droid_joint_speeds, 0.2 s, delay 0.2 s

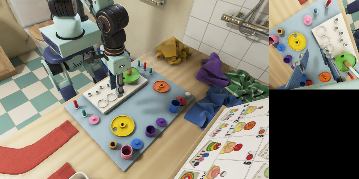R joints 40 29 39 106 -22 53 -69, 488 -73 150, -1 1 -100, -98 21 1, 40. Torso joints 364. Base. Camera 839 -351 634, -46 50 -74, 70 71 4

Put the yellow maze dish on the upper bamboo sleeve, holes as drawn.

[-0.21, 0.54, -0.22, -0.57, -0.15, 0.04, 0.06, 0.71, 0.000, 0.000, 0.000, 0.00]
